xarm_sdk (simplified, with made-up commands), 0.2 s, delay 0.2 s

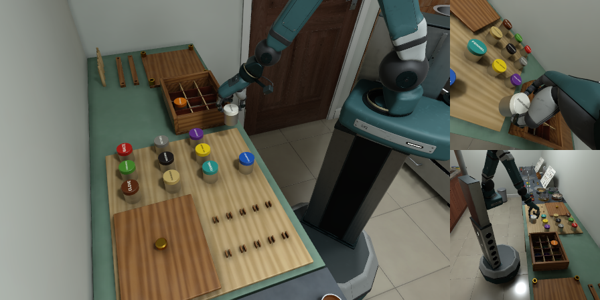R 222 -434 164, -21 -8 -97, 62 -79 -7, 30, tips 15 16 124, 15 77 125, 6 45 67. Base. Camera 921 7 767, -60 -40 -70, -56 83 1
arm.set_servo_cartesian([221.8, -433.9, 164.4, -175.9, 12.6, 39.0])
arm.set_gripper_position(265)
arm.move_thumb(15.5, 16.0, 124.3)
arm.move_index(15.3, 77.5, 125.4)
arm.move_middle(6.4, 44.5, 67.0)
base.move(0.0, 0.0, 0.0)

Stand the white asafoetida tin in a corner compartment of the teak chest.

arm.set_servo_cartesian([161.5, -511.4, 164.5, -176.2, 13.1, 30.1])
arm.set_gripper_position(129)
arm.move_thumb(15.9, 21.6, 123.5)
arm.move_index(15.9, 71.7, 124.7)
arm.move_middle(6.4, 44.5, 66.8)
